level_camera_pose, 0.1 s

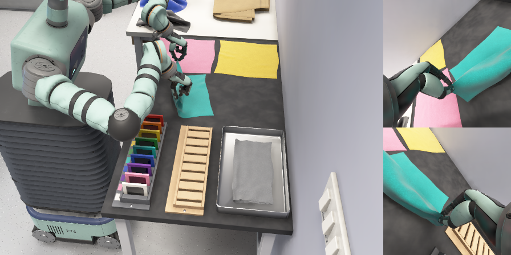R -42 891 1074, -12 99 -1, 99 12 6, 0, tips 11 27 104, 15 38 104, 6 38 53. L -57 877 1281, -11 99 -2, -98 -11 -18, 0, tips 13 -35 102, 14 -48 103, 6 -38 53. Base. Camera 973, 0 70 72, 100 0 0
R490723519488599499599512506000t500500500i500500500m500500500 L486719570489599498402489482000t500500500i500500500m500500500 B500500500

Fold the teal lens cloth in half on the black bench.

R493724519490600499599510506000t502512497i502492496 L489721571491600498402491482000t501497499i501502499
